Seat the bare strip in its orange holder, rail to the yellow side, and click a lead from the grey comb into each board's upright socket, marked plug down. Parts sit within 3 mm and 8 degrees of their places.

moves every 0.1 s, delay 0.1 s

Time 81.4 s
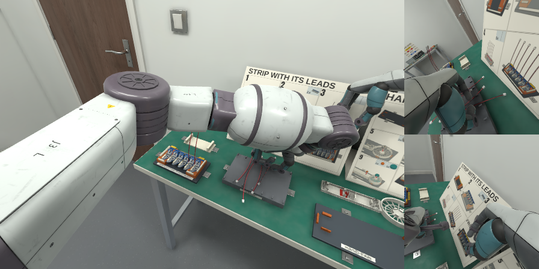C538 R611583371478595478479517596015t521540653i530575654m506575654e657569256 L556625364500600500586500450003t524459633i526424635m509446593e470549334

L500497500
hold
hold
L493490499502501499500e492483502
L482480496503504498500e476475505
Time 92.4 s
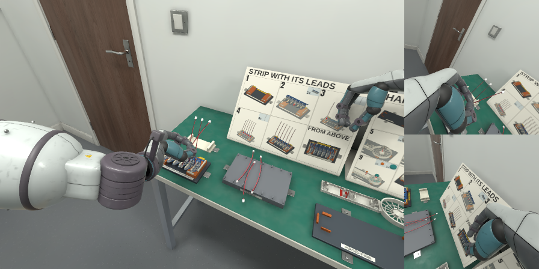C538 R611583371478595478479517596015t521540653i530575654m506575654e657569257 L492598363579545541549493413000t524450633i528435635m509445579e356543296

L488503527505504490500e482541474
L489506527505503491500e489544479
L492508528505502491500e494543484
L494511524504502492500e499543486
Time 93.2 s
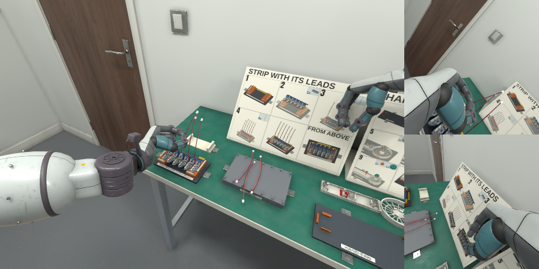C538 R611584371478595478479517596015t521540653i530575654m506575654e657569256 L487604378589525539542493409000t524450633i528435635m509445579e351572283

hold
hold
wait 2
L500501500
hold
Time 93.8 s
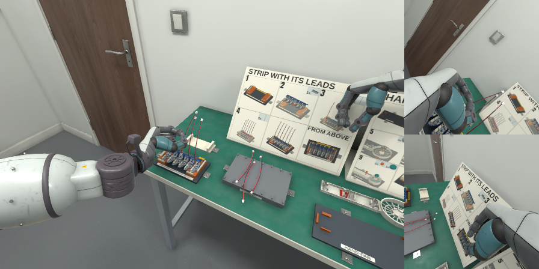C538 R611584371478595478479517596015t521540653i530575654m506575654e657569256 L487604378589524540542493410000t524450633i528435635m509445579e351572283

hold
hold
L500501499500496499500e503511499
L501501497501491498500e507523499
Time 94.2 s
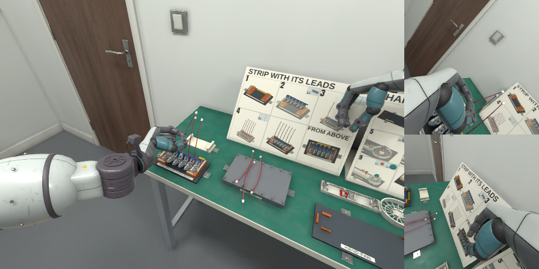C538 R611584371478595478479517596015t521540653i530575654m506575654e657569256 L487604378588524541544493411000t524450633i528435635m509445579e351574283

L502502495502486497500e513535499
L503502495502483496500e519542500
L503503494502482495500e523547500
L502504494502482495500e526548500
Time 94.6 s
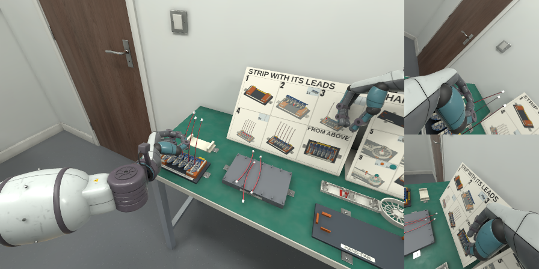C538 R611584371478595478479517596015t521540653i530575654m506575654e657569256 L487605377578519560562492422000t524450633i528435635m509445579e358589282

L501505495502484495500e526542500
L501504497502486496500e524534500
L501504498502490497500e518525499
L501504499501494498500e512516499
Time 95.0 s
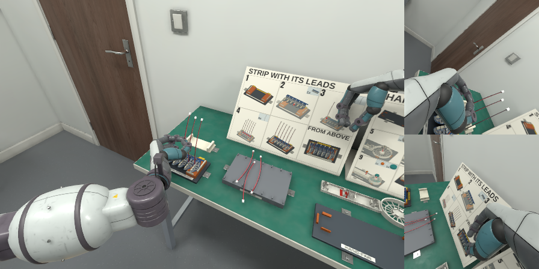C538 R611583371478595478479517596015t521540653i530575654m506575654e657569256 L487606376566513574575490435000t524450633i528435635m509445579e367603282

Le506508499
hold
hold
L500501500
hold
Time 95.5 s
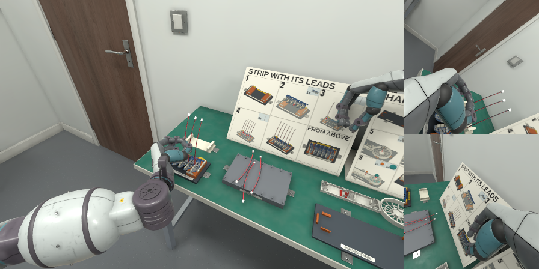C538 R611584371478595478479517596015t521540653i530575654m506575654e657569256 L487607376564513576577490437000t524450633i528435635m509445579e368605282

L499501500e500503497
L498500501e500506494
L498501501e500508493
L498500500e501508493
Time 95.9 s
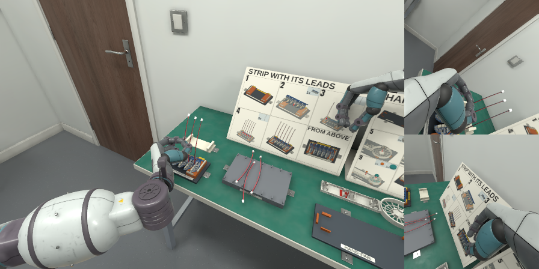C538 R611584371478595478479517596015t521540653i530575654m506575654e657569256 L486607376564513576577490437000t524450633i528435635m509445579e368608280

L499501500e501506495
hold
hold
hold
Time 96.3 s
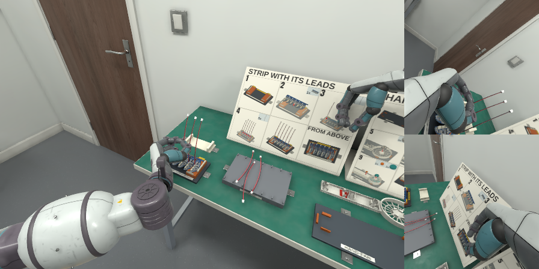C538 R611584371478595478479517596015t521540653i530575654m506575654e657569256 L486607376564513576577490437000t524450633i528435635m509445579e368609278

L500499500e501503498
L499499500e501507495
Le502508494
Le502508493
hold
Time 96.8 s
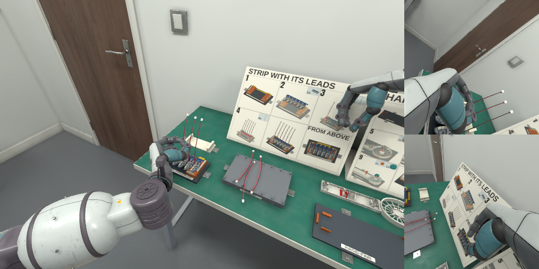C538 R611583371478595478479517596015t521540653i530575654m506575654e657569256 L486607376564513576577490437000t524450633i528435635m509445579e369612276

L500501500
hold
hold
Le501505497
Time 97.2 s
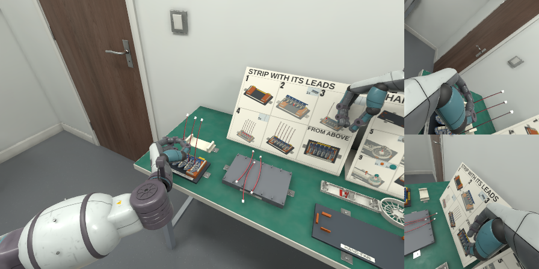C538 R611584371478595478479517596015t521540653i530575654m506575654e657569256 L486607376564513576577490437000t524450633i528435635m509445579e369612276

L499500500e502508494
Le503509493
L498501500e503509492
Le503509492
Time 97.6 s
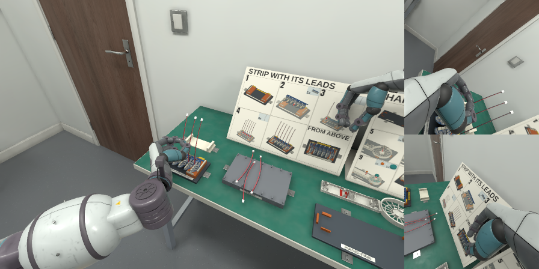C538 R611583371478595478479517596015t521540653i530575654m506575654e657569256 L485607376564513576577489437000t524450633i528435635m509445579e371616273

L498501501e503509492
L499501501e504509493
L500502500e505510493
L501502500e506511492
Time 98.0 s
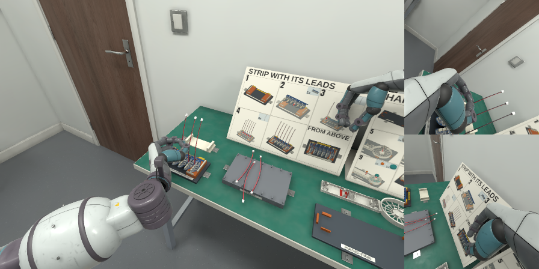C538 R611584371478595478479517596015t521540653i530575654m506575654e657569256 L485608376564513576577489437000t524450633i528435635m509445579e372619270

L501502500e506510493
Le503506495
hold
hold
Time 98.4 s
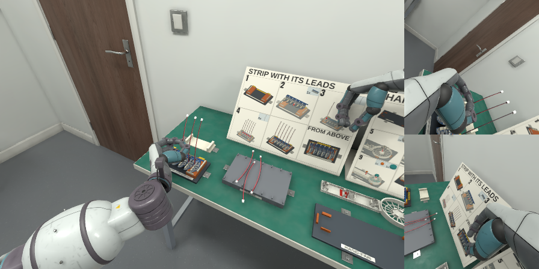C538 R611584371478595478479517596015t521540653i530575654m506575654e657569256 L485608376564513576577490437000t524450633i528435635m509445579e374622268

hold
hold
L501500499
hold
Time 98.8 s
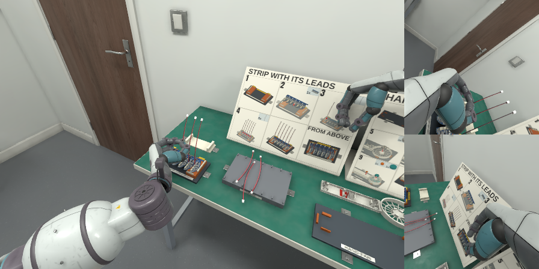C538 R611584371478595478479517596015t521540653i530575654m506575654e657569256 L485608376564513576577490437000t524450633i528435635m509445579e374622268

hold
hold
Lt500498499i500501499m500501506e501503497
Lt500501500i500499500m500500507e504507494
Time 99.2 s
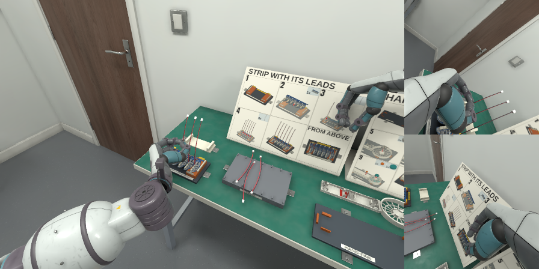C538 R611584371478595478479517596015t521540653i530575654m506575654e657569256 L485608376564513576577490437000t524450633i528435635m509445579e374623268

L500501500t500504500i499495500m500500507e505509492
L499501500500500501500t500508501i499492501m500500507e504509492
L499499500500503502500t500508500i499492500m499500506e499504494
L499499501499506504500t500505500m500501504e493497495
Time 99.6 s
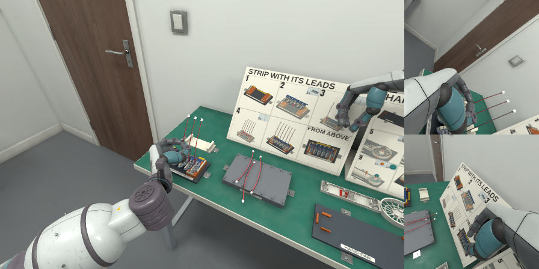C538 R611584371478595478479517596015t521540653i530575654m506575654e657569256 L485609376564514575577490436000t524455633i527429635m509445589e375626265

L499500502499512508500m500500502e480484496
L498501502498518512500m500500502
L497504501497521514500
L497507501497522514500
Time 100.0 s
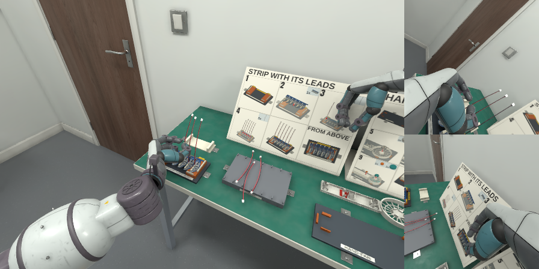C538 R611584371478595478479517596015t521540653i530575654m506575654e657569256 L485609376575525561563498423002t524459633i527425635m509446592e364614265

L498508501496523514500
L498508501496523514500e470443516
L497508501496522515500e475442518
L497509501497522515500e482449517
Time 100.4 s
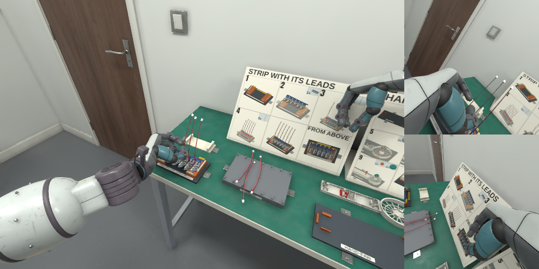C538 R611584371478595478479517596015t521540653i530575654m506575654e657569256 L485614376584543534536504407003t524459633i527425635m509446593e353593271

L497509501497522514500e489457517
L498509501496522514500e494463518
L499509502496521514500e499466520
L500509502497520513500e503469522
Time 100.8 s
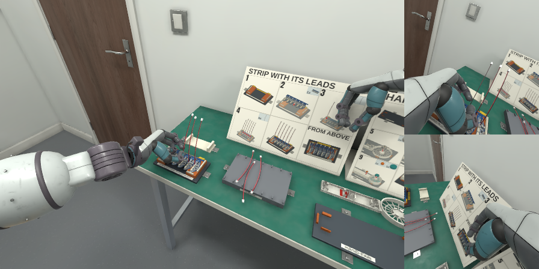C538 R611583371478595478479517596015t521540653i530575654m506575654e657569257 L485618375580559509508504400003t524459633i527425635m509446593e350581277

L500510501498516510500
L500509501498511507500
L499507500
L499505500499502502500
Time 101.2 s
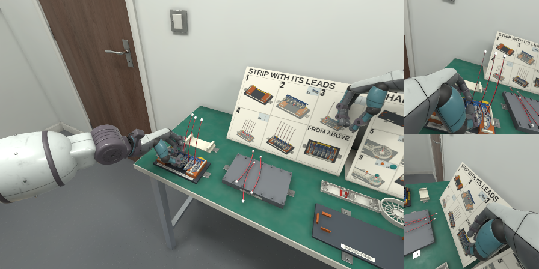C538 R611584371478595478479517596015t521540653i530575654m506575654e657569256 L484623375570570489484500401003t524459633i527425635m509446593e351571284

hold
L501501500
hold
hold
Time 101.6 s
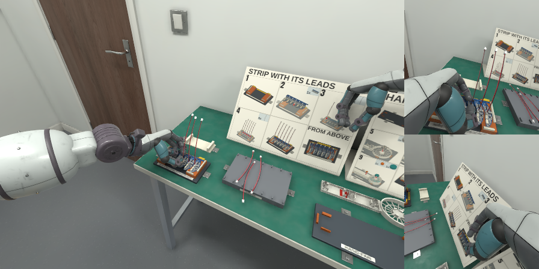C538 R611583371478595478479517596015t521540653i530575654m506575654e657569256 L484624375570571488484500401003t524459633i527425635m509446593e352571285

L498501499t500499500
L497502498t500496500i500504500
Lt500495500
L499501499i500505500
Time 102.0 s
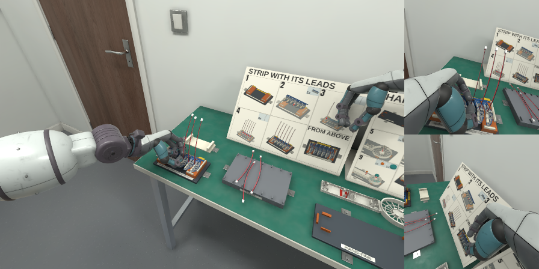C538 R611583371478595478479517596015t521540653i530575654m506575654e657569256 L484625374569571488484500401000t524457633i527427635m509446593e351571284

L500501500t500497500i500505500
L500502500t500497500i500505500
L500504500t500497500i500504500
L500506500t500496500i500503500
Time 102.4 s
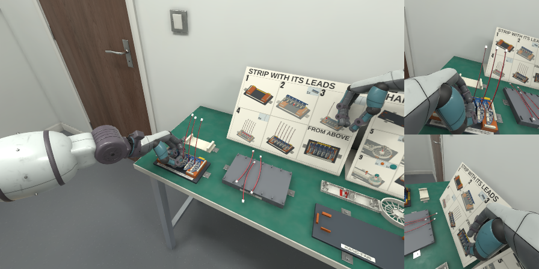C538 R611584371478595478479517596015t521540653i530575654m506575654e657569256 L483625374569571488484500401000t524452633i527433635m509446593e351572284

L501506500t500501500i500501500
L502507500t500499500i500502499m500500499
L502510500500500500500t500498499i501504498m500501496
L502511500t500496499i501505498
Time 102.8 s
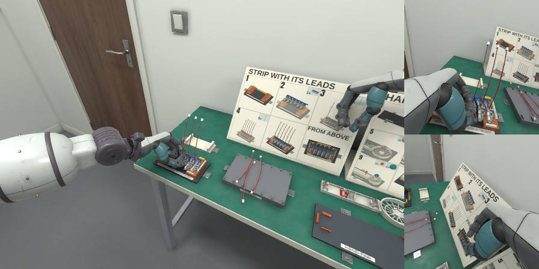C538 R611583371478595478479517596015t521540653i530575654m506575654e657569257 L484627374570571489484500401000t525451632i528434635m509446592e352573284

L503513500i501504498m500500496
L503514500t499496499m500500496
Lm500500496
hold
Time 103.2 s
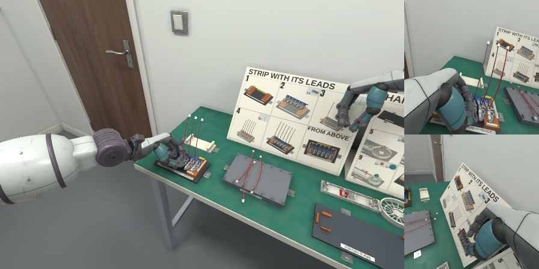C538 R611583372478595478479517596015t521540653i530575654m506575654e657569257 L484627375570570489484501401000t526451631i528434634m509446587e352573284

L503508500m500500496
L502504500
L502501500m500500496
L501499500
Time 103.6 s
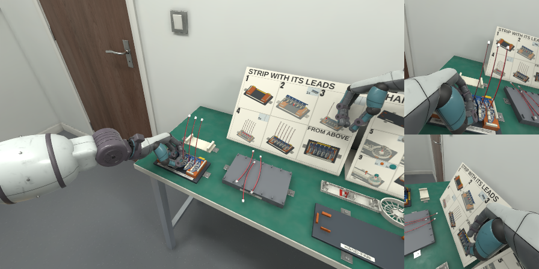C538 R611583371478595478479517596015t521540653i530575654m506575654e657569257 L483627374570571489484500401000t526451631i528435634m509446582e352573284

Lm500499497
hold
Lm500498498
L501500500
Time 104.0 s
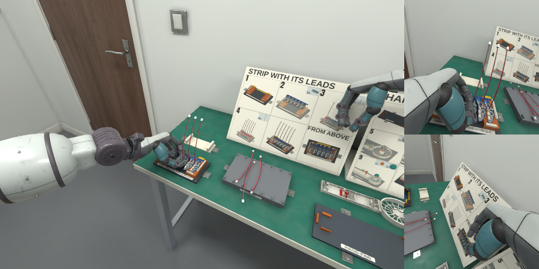C538 R611583371478595478479517596015t521540653i530575654m506575654e657569256 L483627374570571488484500401000t525451632i528434635m509445579e351573284

Lt500497499i500503498
Lt500499500i500501500m500501500
L501499500t500501500i500499500m500501501
hold
L501499500t500502500i500498500
L501499500t500503500i499496500m500501503
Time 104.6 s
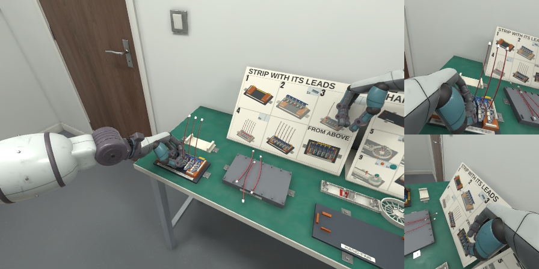C538 R611583371478595478479517596015t521540653i530575654m506575654e657569256 L483626374570571488484500401000t524452632i528433635m509445579e351572284

L500498500t500506500i499494500
L497495501t500508501i499493500m500501507
L494492501t500506501m500500508
L491490501t500502501m500500508e495489497
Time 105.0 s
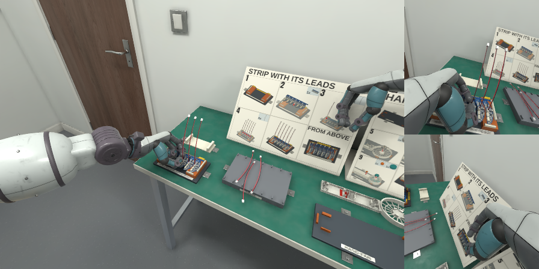C538 R611583371478595478479517596015t521540653i530575654m506575654e657569256 L483625374570571488484500401002t524459633i527426635m509446585e351571283

L490490501i500499500m500499506
L493493501i500499500
hold
Lm500500501
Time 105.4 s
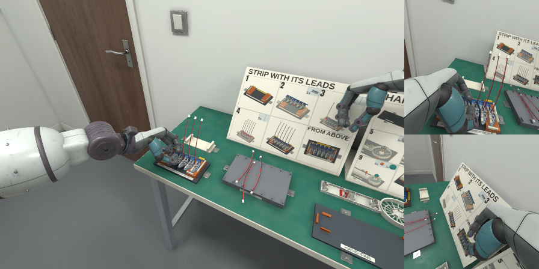C538 R611584371478595478479517596015t521540653i530575654m506575654e657569256 L480622375570571489484500401004t524459633i527424635m509445592e349569282

hold
L499499500
L495490495500498502500
L493482487501495505500
L499479473501491508500e493503487
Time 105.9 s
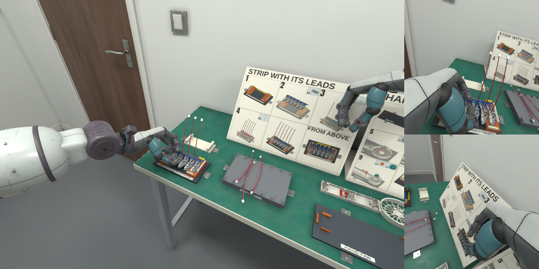C538 R611584371478595478479517596015t521540653i530575654m506575654e657569256 L478619373568572490486500401004t524459633i527424635m509446592e347567280

L508480462500487511500e496509491
L515482458500483512500e505505505
L524483460499480514500e517495529
L531487462498479515500e534490552
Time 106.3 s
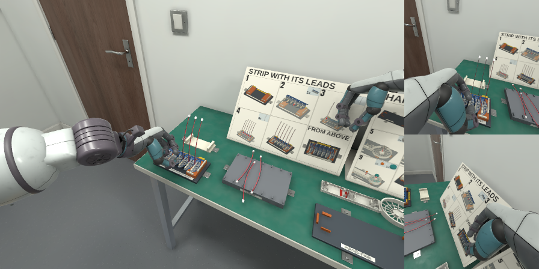C538 R611583371478595478479517596015t521540653i530575654m506575654e657569257 L482611359558582504507500400004t524459633i527424635m509446592e349568282

L535492472497480514500e549494564
L537497483496481513500e564499569
L539500490495482513500e576491571
L541502496495482514500e582479569
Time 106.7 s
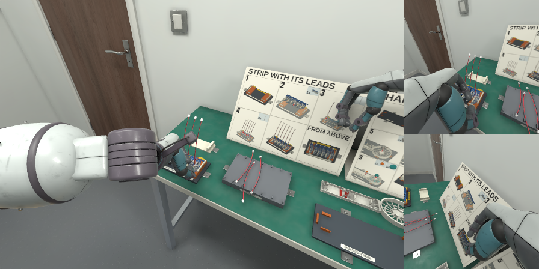C538 R611583371478595478479517596015t521540653i530575654m506575654e657569257 L495608348540591514536499407004t524459633i527424635m509446592e373566308

L541504502494482513500e586472560
L542505504493482513500e587470550
L544506506492481512500e590472541
L547506507491479512500e592473533
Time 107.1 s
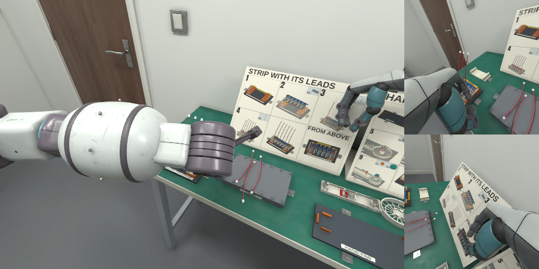C538 R611584371478595478479517596015t521540653i530575654m506575654e657569257 L512610349521597514559499420004t524459633i527424635m509446593e408555330

L550508508490478511500e592475524
L555508509490478510500e594473515
L554512509491480508500e589473507
L547515507494483505500e572476501
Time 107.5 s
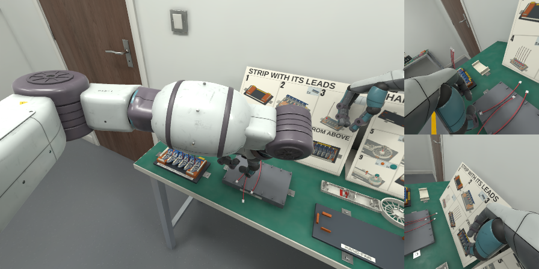C538 R611584371478595478479517596015t521540653i530575654m506575654e657569256 L530614352505600506580499440004t524459633i527424635m509446593e436547336

L534518505497488502500e552482498
L519517504499493500500e533483497
L508515502e515488498
Le506492499
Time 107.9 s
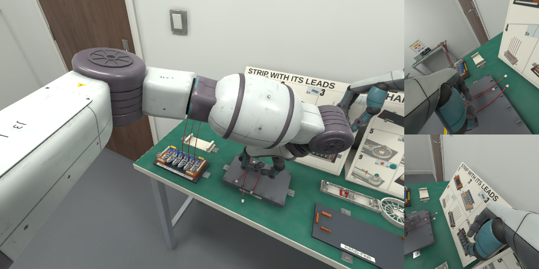C538 R611584371478595478479517596015t521540653i530575654m506575654e657569256 L545622354499600500590500456004t524459633i527424635m509446593e462537336

L500503499
L500499500500500500500
hold
L500502501
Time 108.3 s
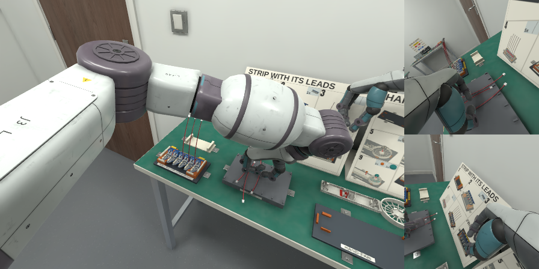C538 R611584371478595478479517596015t521540653i530575654m506575654e657569256 L545623354500600500590500456004t524459633i527424635m509446593e462537336

L502506502e504498499
L503510502500499500500e506498499
L502511501e507496499
L500511500e506495499
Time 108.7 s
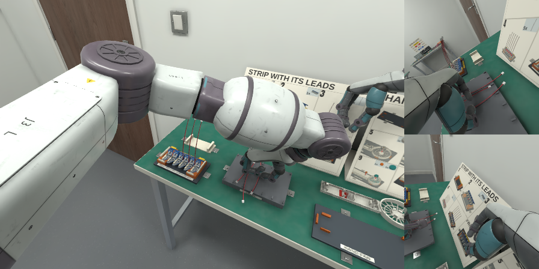C538 R611584372478595478479517596015t521540653i530575654m506575654e657569256 L546626355500600500590500457004t524459633i527424635m509446592e464537336

L500507500
L500506499
L500505500
L500503500
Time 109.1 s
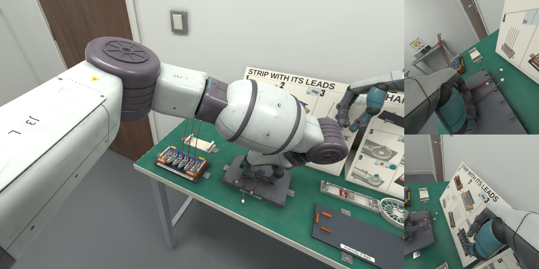C538 R611584371478595478479517596015t521540653i530575654m506575654e657569257 L546629355500600500590500457004t524459633i527424635m509446593e466536335

L500503500
hold
Li499500501
hold
Lt500498500i500501501
Lt500495500i500504501
hold
Lt500496500i501504501
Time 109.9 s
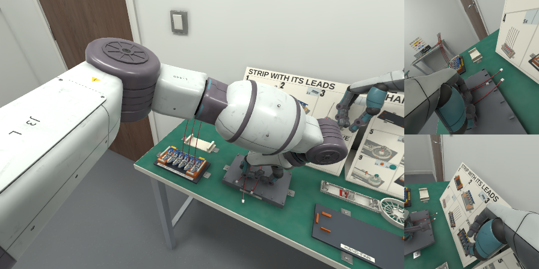C538 R611584371478595478479517596015t521540653i530575654m506575654e657569257 L546629355500600500590500457000t524455633i527428634m509446592e466536335

Lt500497500i500504501
Lt500497500
Lt500497500i500504501
Lt500497500i500504501
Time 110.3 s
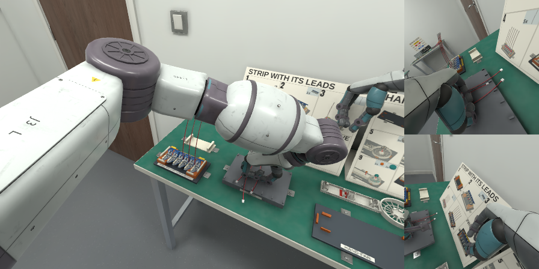C538 R611584371478595478479517596015t521540653i530575654m506575654e657569257 L546629355500600500590500457000t524452633i528432635m509446592e466536335

Lt500496500
Lt500499499i500501500
Lt501496498i501503499m500500497
Lt501494496i501505497m500501496
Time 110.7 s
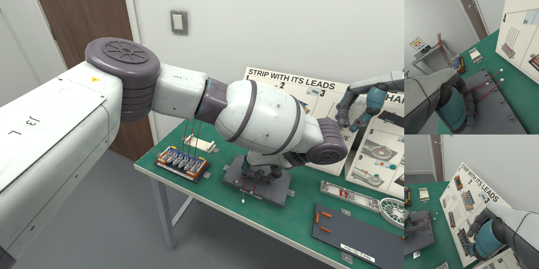C538 R611584371478595478479517596015t521540653i530575654m506575654e657569257 L546629355500600500590500457000t524451633i528434635m509446592e466536335

L501502500t501494497
L501498500m500500496
L500494499i501505498m500500496
L500491500m500500496
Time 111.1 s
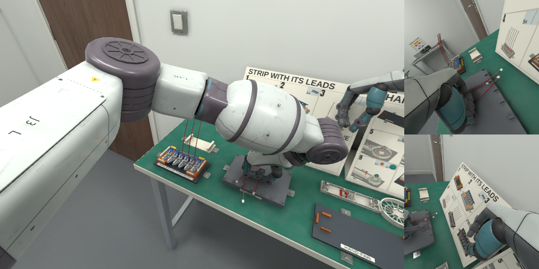C538 R611584371478595478479517596015t521540653i530575654m506575654e657569256 L546628355500600500590500457000t524450633i528434634m509446587e465535335

L500489500m500500496
L500487500m500500496
L500485500m500500496
L500486500m500499497
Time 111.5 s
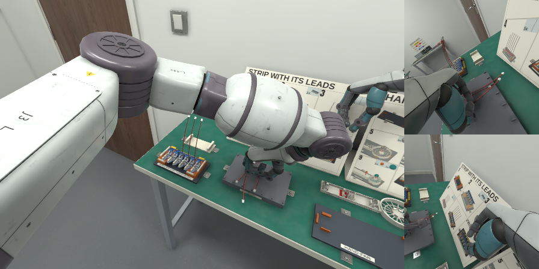C538 R611584371478595478479517596015t521540653i530575654m506575654e657569256 L546623355500600500590500457000t524450633i528435635m509446582e464533335

L500489501m500499498
hold
L500499500m500499499
hold
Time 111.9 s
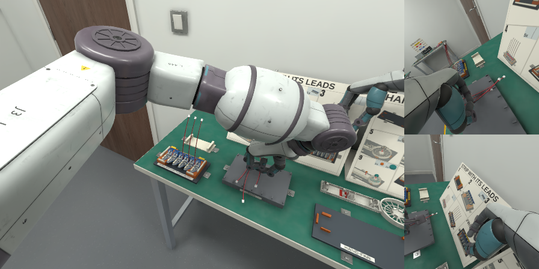C538 R611584371478595478479517596015t521540653i530575654m506575654e657569256 L546620355500600500590500457000t524450633i528435635m509445579e464531335

hold
L496489498503501498500e492488500
L490476497506503495500e476479501
Re500501500 L476466493510508490500e452471501
L462463489512513486500e428470498
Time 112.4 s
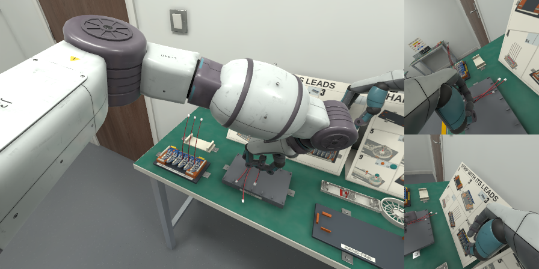C538 R611582371478595478479517596015t521540653i530575654m506575654e657568256 L543612354505600506589498454000t524450633i528435635m509444579e453522335

L455463489514516483500e416469492
L453473487513517482500e409483487
L458476491511516482500e411484480
L462480495510515483500e415491475
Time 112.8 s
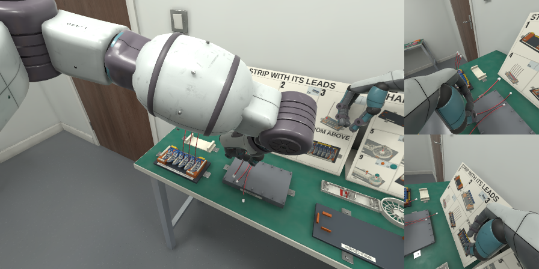C538 R611584371478595478479517596015t521540653i530575654m506575654e657569256 L526599350533592521574489433000t524450633i528435635m509444579e417514330

L464486497508514484500e416504470
L465487501507513483500e416514464
L466490504506513483500e418524459
L465492508505513483500e419520451
